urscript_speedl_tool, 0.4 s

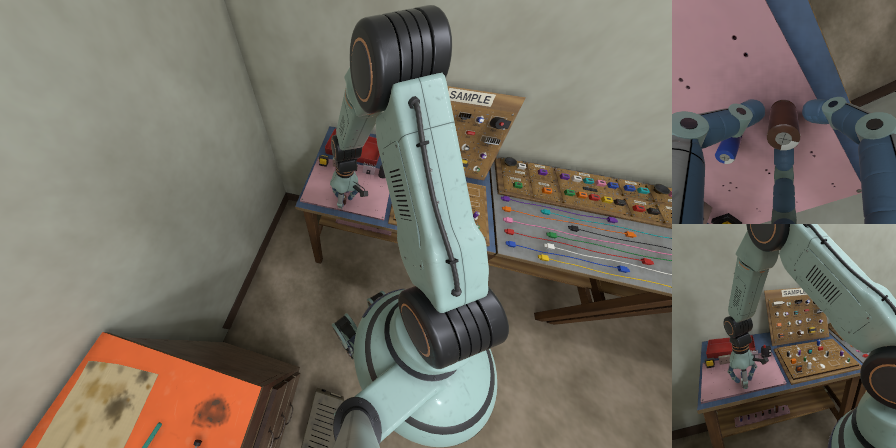R 28 701 498, -1 100 0, -97 -1 -26, 36, tips 0 -26 147, 22 13 146, -23 13 146. Base. Head -32 61. Camera 728, 0 87 48, 100 0 0

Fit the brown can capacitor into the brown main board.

speedl(in_tool([-0.003, 0.001, 0.003, 0.00, 0.00, 0.00]), a=5)
rq_move(210)
set_thumb([0.000, 0.014, 0.000])
set_index([-0.010, -0.006, 0.000])
set_middle([0.021, -0.011, 0.000])
set_base([0.000, 0.000, 0.000])
set_head([0.00, 0.00])
